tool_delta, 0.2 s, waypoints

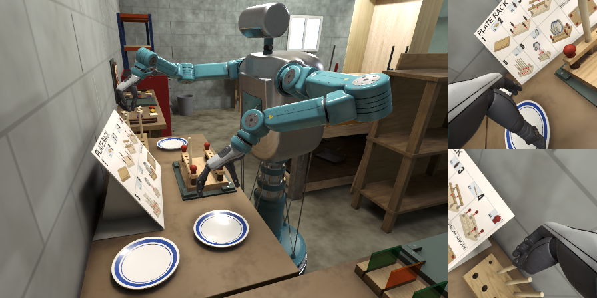R -393 270 1059, 4 100 0, -86 3 -51, 0, tips 15 37 124, 23 50 126, 6 54 125. L -10 411 671, 0 100 0, 95 0 32, 96, tips 15 12 123, 21 -106 124, 4 -106 125. Base. Camera 516, 0 39 92, 100 -1 0

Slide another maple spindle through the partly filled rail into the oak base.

R485507513499499500524t500489500i501515500m500512501 L500500500 B500500500
